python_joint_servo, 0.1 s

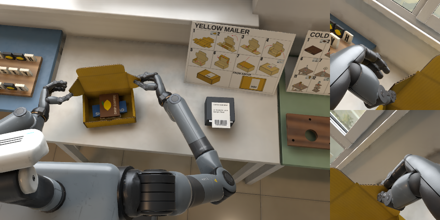R joints 6 44 -28 96 127 -13 -5, 568 -125 158, 22 95 -21, 97 -22 0, 0, tips 17 38 123, 24 51 125, 6 52 124, -13 51 121. L joints 1 62 -39 120 153 31 -22, 510 160 163, 53 -74 -41, -81 -59 1, 37, tips 17 -20 124, 26 -74 125, 6 -73 125, -15 -74 121. Torso joints 712. Base. Camera -21 -242 1298, 37 0 -93, 2 -100 1
right.servo_j([0.097, 0.762, -0.487, 1.683, 2.222, -0.224, -0.096])
right.gripper.move(0.000)
right.move_thumb(0.017, 0.038, 0.123)
right.move_index(0.024, 0.051, 0.125)
right.move_middle(0.006, 0.052, 0.124)
right.move_ring(-0.013, 0.051, 0.121)
left.servo_j([0.026, 1.085, -0.678, 2.099, 2.668, 0.544, -0.382])
left.gripper.move(0.037)
left.move_thumb(0.017, -0.020, 0.124)
left.move_index(0.026, -0.074, 0.125)
left.move_middle(0.006, -0.073, 0.125)
left.move_ring(-0.015, -0.074, 0.121)
torso.move(0.712)
base.move(0.000, 0.000, 0.000)

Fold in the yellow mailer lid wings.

right.servo_j([0.108, 0.747, -0.462, 1.647, 2.220, -0.300, -0.109])
right.move_thumb(0.019, 0.055, 0.116)
right.move_index(0.023, 0.041, 0.121)
right.move_middle(0.006, 0.050, 0.122)
right.move_ring(-0.013, 0.048, 0.121)
left.servo_j([0.148, 1.209, -0.746, 2.022, 2.717, 0.341, -0.324])
left.gripper.move(0.036)
left.move_index(0.026, -0.074, 0.124)
left.move_middle(0.006, -0.074, 0.124)
